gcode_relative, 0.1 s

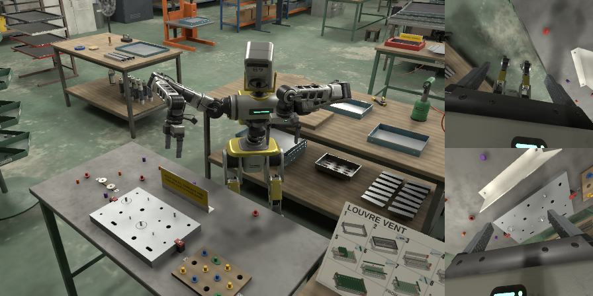R 352 -420 262, 20 -11 -97, 90 41 14, 110. L 402 34 313, 0 0 -100, 0 -100 0, 110. Base. Camera 1717 -328 1051, -86 8 -50, 9 100 0

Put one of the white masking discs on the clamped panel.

T1 G91 G1 X-0.7 Y-11.0 Z-0.9 A1.5 B-2.0 C-8.5 S110.0
